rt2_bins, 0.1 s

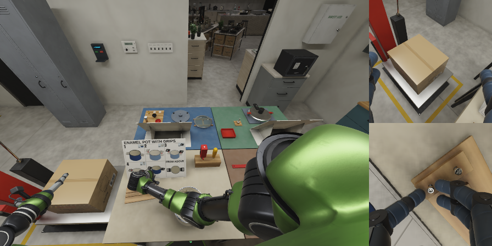R 511 -12 917, 0 0 -100, -61 79 0, 12, tips 0 -15 146, 12 14 147, -12 15 147. L 562 367 1265, 82 22 -53, 25 -97 0, 126, tips 0 75 145, 12 -74 147, -12 -74 147. Base. Camera 104 -38 1848, 61 -35 -71, -50 -87 0

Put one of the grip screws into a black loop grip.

0 128 128 128 128 128 128 235 128 130 128 128 125 128 128 126 129 128 128 128 128 128 128 0 128 128 128 128 128 128 128 128 128 128 128 128
